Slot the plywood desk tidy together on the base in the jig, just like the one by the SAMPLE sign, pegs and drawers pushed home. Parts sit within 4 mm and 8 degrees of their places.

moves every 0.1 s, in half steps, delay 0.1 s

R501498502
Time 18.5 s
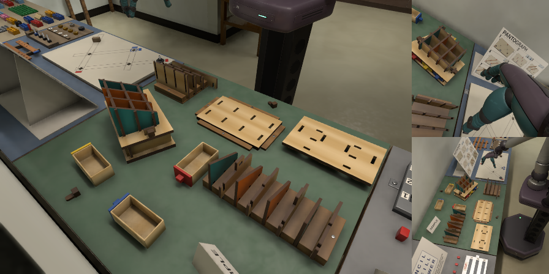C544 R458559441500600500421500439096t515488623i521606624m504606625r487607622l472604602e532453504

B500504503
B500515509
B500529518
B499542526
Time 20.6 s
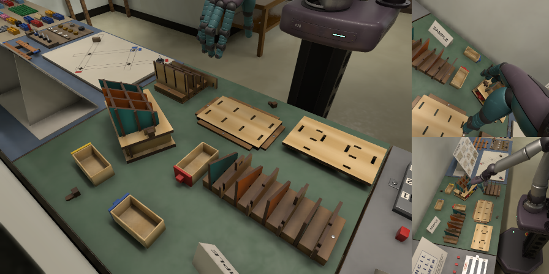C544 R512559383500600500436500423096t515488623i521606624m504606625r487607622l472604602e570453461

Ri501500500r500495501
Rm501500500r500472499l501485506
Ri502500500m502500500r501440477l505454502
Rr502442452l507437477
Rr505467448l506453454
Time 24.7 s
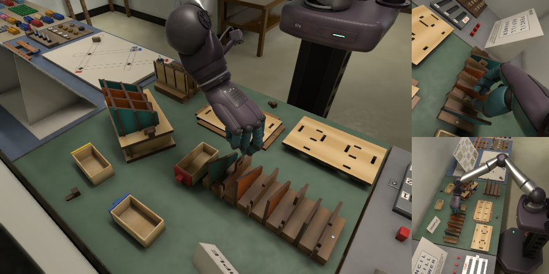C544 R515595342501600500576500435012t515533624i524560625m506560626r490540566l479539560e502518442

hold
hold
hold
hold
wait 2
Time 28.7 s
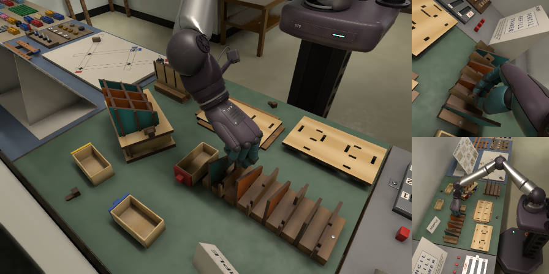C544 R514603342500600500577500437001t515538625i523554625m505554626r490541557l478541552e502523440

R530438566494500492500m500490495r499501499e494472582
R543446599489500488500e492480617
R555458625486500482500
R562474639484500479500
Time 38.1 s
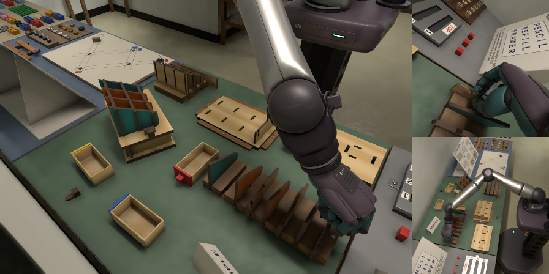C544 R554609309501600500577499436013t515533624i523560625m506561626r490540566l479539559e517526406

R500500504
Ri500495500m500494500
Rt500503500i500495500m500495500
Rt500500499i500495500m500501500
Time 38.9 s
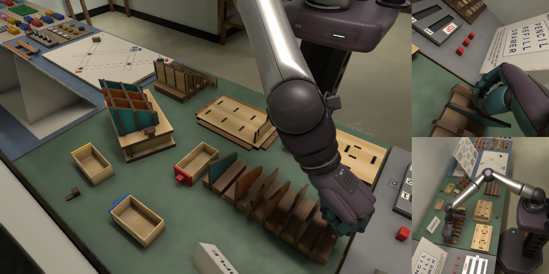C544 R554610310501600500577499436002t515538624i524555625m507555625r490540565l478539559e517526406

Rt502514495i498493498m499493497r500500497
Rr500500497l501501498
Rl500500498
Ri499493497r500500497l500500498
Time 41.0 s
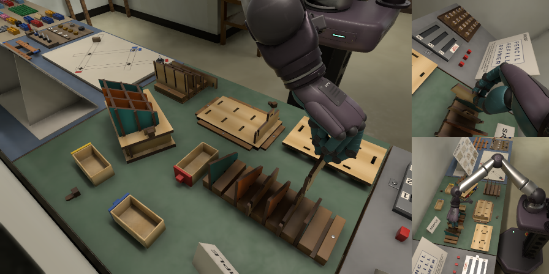C544 R547582329505600495577493436001t514539624i524555625m506555625r490542556l478542551e508509431

R443498670491500487500
R443508670491500487500
R445520669491500487500
R445532667491500487500
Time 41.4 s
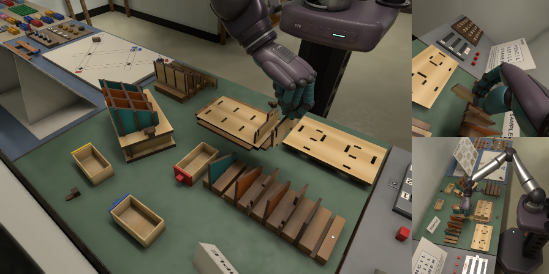C544 R538581356512599490576484437001t514539624i524555625m506555625r490542556l478542551e503512461

R447550661491498487500
R450568653492498489500
R457590629493498490500e529586620
R467602601494500492500
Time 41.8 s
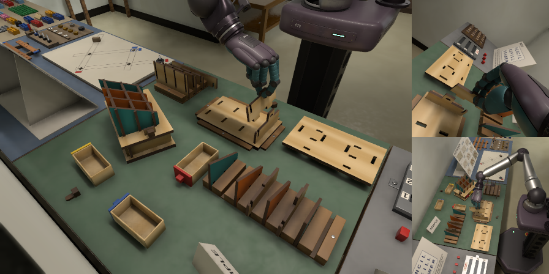C544 R529588381519597484575476438001t514539624i524555625m506555625r490542556l478542551e506521488

R480596565
R492578536
R498548517
hold
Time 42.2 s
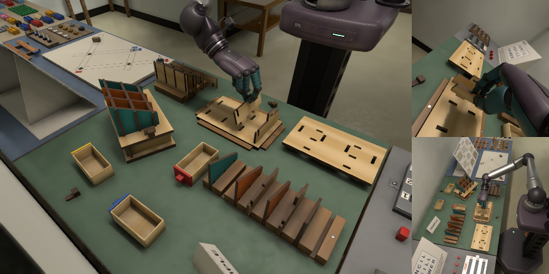C544 R525603394522596481574471439001t514539624i524555625m506555625r490542556l478542551e509533499

hold
R503502501
hold
hold
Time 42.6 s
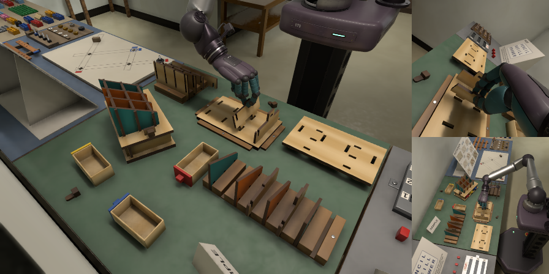C544 R525606395522596482574471439001t514539624i524555625m506555625r490542556l478542551e509535499

hold
hold
hold
R504500498
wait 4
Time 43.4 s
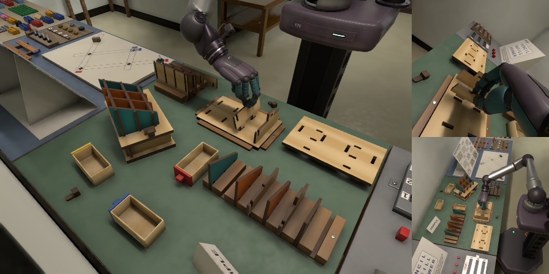C544 R525606395522596482574471439001t514539624i524555625m506555625r490542556l478542551e509535499

R503504501500500504500
R504510503501498506500
R504512503
R503512501
R501508497
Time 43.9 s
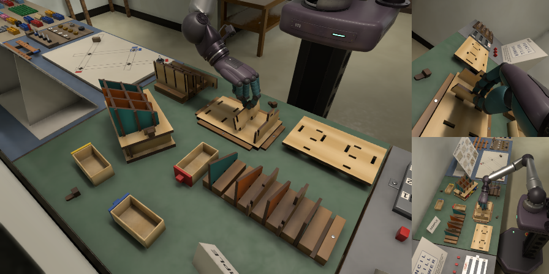C544 R525608395520596482575473439001t514539624i524555625m506555625r490542556l478542551e508534499

R498504496
R497500495
R498500496
R498500501
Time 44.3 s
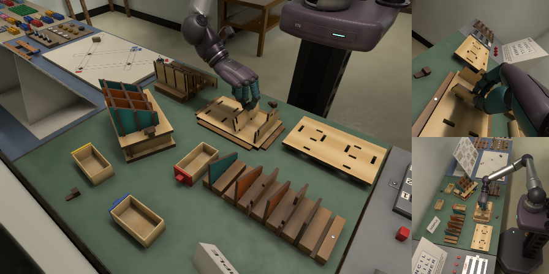C544 R524609394520596482575474439001t514539624i524555625m506555625r490542556l478542551e508535498

R499500507i499494498m500492496r499501500
R497502511
R497502511501500502500
R500500504506500506500
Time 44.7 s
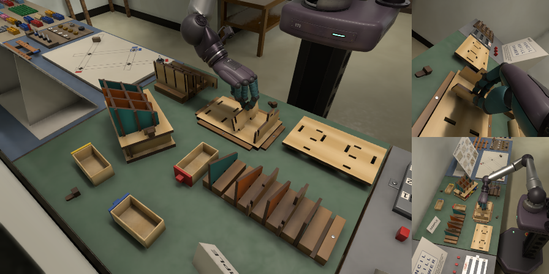C544 R524609395520596482575474439001t515539624i524555625m507555625r490543556l478542551e508535498

R507500496509500513500
R519498488517500523500
R525498482521500527500
R519498485517500523500
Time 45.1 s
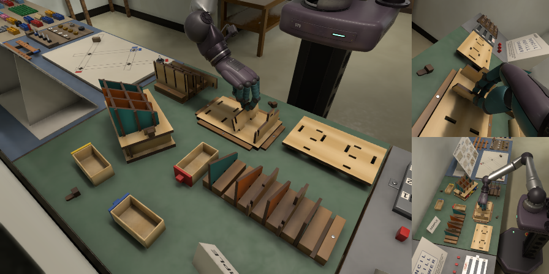C544 R525609395512599488577483438001t515538624i524555625m507555625r489543556l478542551e508530496

R513498491
hold
hold
hold
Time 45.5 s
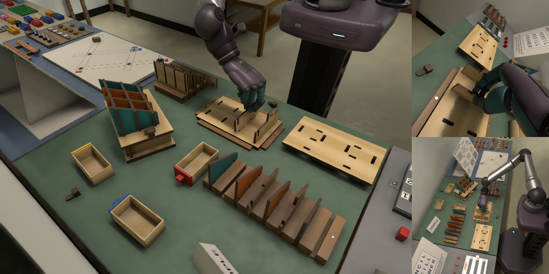C544 R526609393505600494577493437001t515538624i524555625m507555625r489543556l478542551e506521490

hold
R504502498505500504500
R507506496508500507500
R508508494512500510500
R508508494512500510500t501511496i499495498m499495497
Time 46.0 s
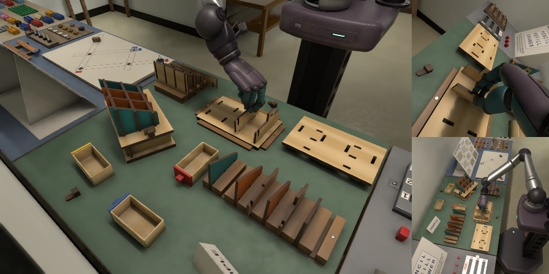C544 R526610393503600496578495437001t515538624i524555625m507555625r489543556l478542551e506520488

Rt500504499i500498499m500498499
R504502498505500504500t500499500i500501500m500501500
Rt500497500i500503500m500503500
Rt500496500i500504500m500504500
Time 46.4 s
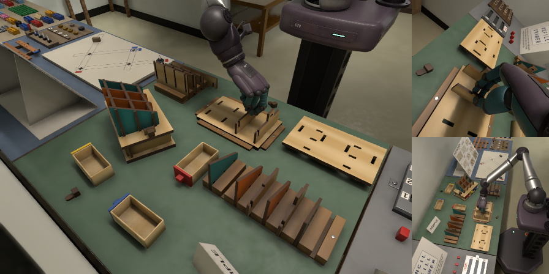C544 R527611392499600501578501437003t515537625i524556625m507555625r489543556l478542551e505516484

Ri500504500
Ri500502500m500502500r500499502l500499502
Rm500501500r500497504l500499503
Rm500501500r500498507l501498506
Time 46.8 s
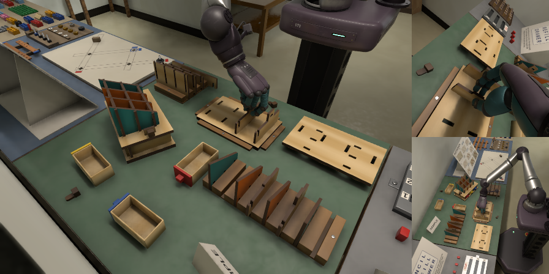C544 R527611392499600501578502437011t514534625i524560625m507559625r490543557l478542551e505516483

Rl501499503
Rr500500504
Rl500500502
Rr500500502
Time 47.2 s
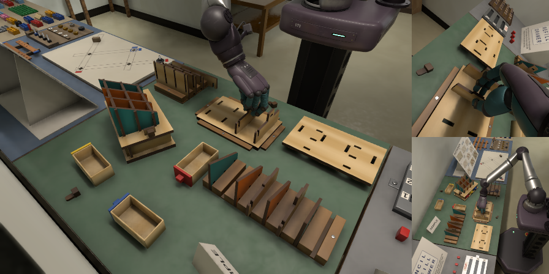C544 R527611392499600501578502437011t515534625i524560625m507560625r490540564l478540556e505516483

Rr500500502
Rl500500502
R503496501
R503480501l501500501
R502460495e507484505
R500438470499500498500l501499501e503480489
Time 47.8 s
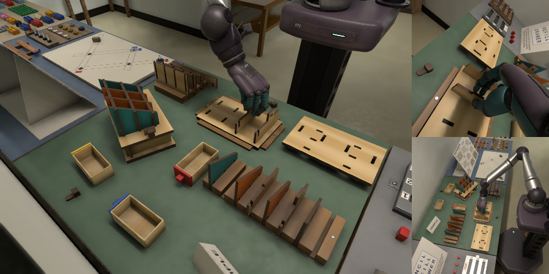C544 R527610392499600501578502437011t515534625i524560625m507560625r490540566l478540559e505515483

R501426438498500496500e495486469
R502430397494500494500e483496434
R503442368493500490500
R502460345492500489500
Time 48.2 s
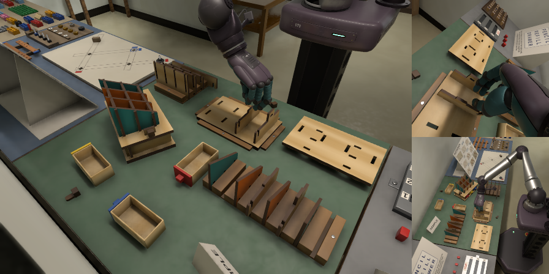C544 R527600385500600500578500437011t515534625i524560625m507560625r490540566l479539560e505513480

R504474335492500489500
R503490331490500489500
R504502333490500489500
R504516344490502489500
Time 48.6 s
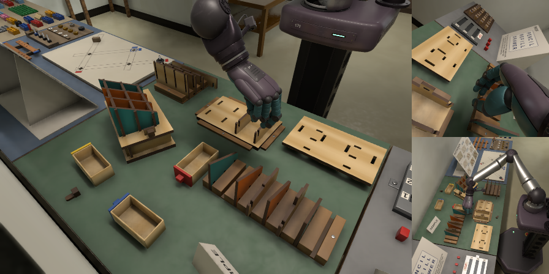C544 R527595359507600496578492437011t515534625i524560625m507560625r490540566l479539560e501518459

R503528360491502491500
R501536395
R500540432494500497500
R500530466
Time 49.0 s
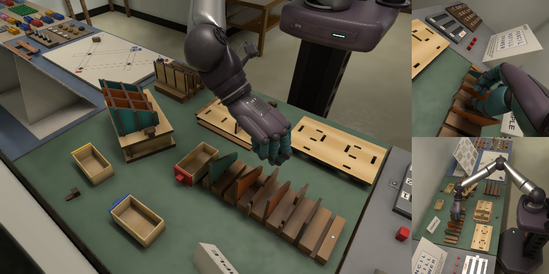C544 R528598336512599492577485437011t515534625i524560625m507560625r490540566l479539560e501527439

hold
hold
hold
hold
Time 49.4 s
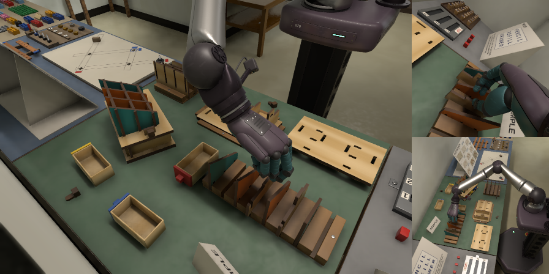C544 R528602331513599490577484438011t515534625i524560625m507560625r490540566l479539560e502531435

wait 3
R499498503e499506503
Re499506503
hold
hold
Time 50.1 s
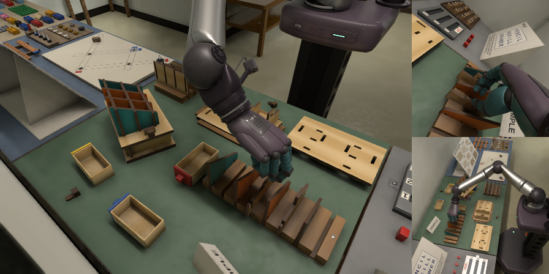C544 R527602331513599490577484438011t515534625i524560625m507560625r490540566l479539560e502532436

hold
R501514502
R501530502501500502500
R503542501
R502542499
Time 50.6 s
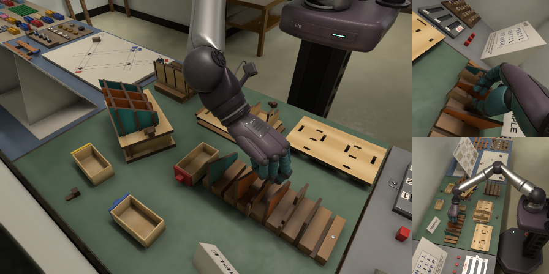C544 R527605331512599490577484438011t515534625i524560625m507560625r490540566l479539560e502533436

R500528500
R501516502
hold
Rt500506500i500496500m500496500
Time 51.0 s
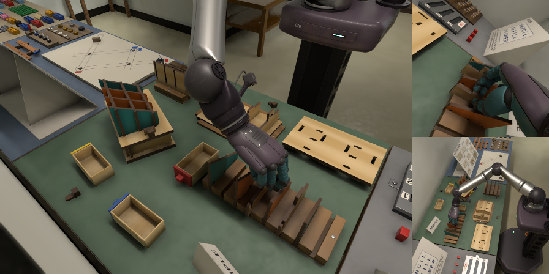C544 R527610331512599490577485438011t515534625i524560625m507560625r490540566l479539560e502536434

R501498502
Rt500506499i500495500m500495500
Rt500502500i500495500m500495500
Rt501504498i499499499m500499499
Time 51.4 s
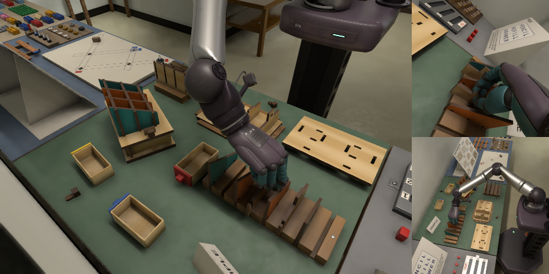C544 R527610331512599490577485438004t515538625i524556626m507556625r490540566l479539560e502536435

Rt501511496i498497498m499498498r500500498l500501498
Rt502517494i498496498m499496497r500500497l501500497
Ri499494498m499494497l501500497
Rt502514495r500500497l501500497
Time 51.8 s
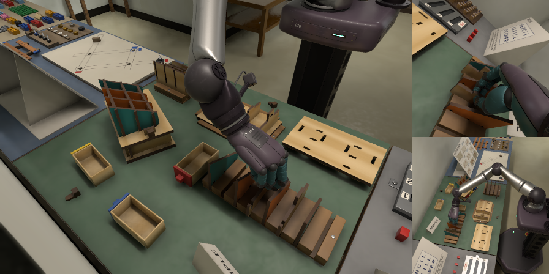C544 R527610331512599490577485438001t515540624i523557625m506557625r490540564l479539558e502536434

Ri499493497r500500497
Rl500500498
Rr500500497l500500498
hold
Rt501513496r500501497l500501498
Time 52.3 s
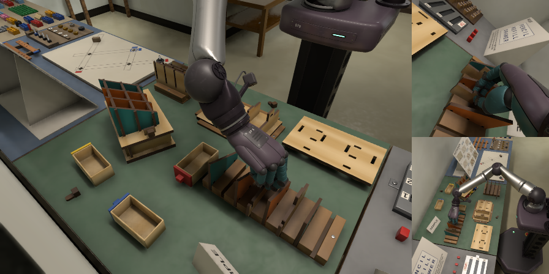C544 R527610331512599490577485438001t515540624i524556625m506556625r490540560l479539554e502536434

hold
R501496502
R501482502r500501498l500501499
R501462502
R501440502
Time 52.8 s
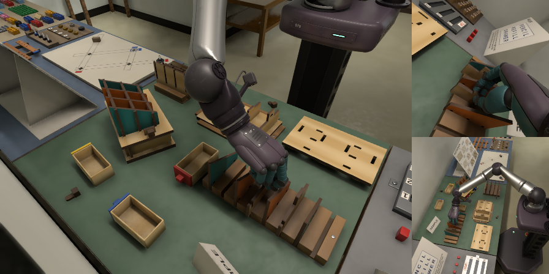C544 R527609331512599490577485438001t514540624i524556625m506556625r490541557l478540552e502535435

R502426504r500502499l500501499
R498412517499500498500e498456526
R494404535e496454543
R485408574495500496500
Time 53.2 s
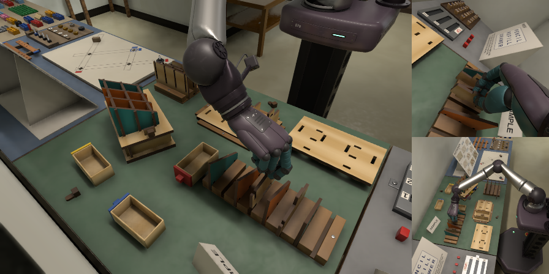C544 R527599332512599490577485438001t514540624i524556625m506556625r490543556l478542551e502529436

R478418609494500494500
R473442641494500492500
R469462656493500490500
R469486664493500490500
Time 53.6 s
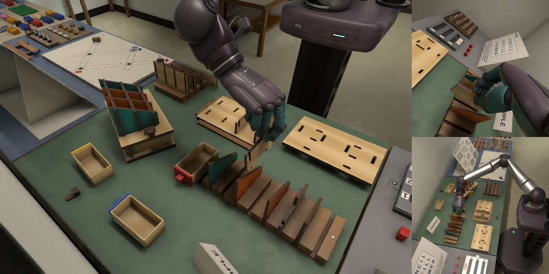C544 R524585346514598487576481438001t514540624i524556625m506556625r490543556l478542551e500522453

R468502666494500489500e517526665
R469518668494500489500e528534660
R470532665494500489500e536544650
R471548660493500490500
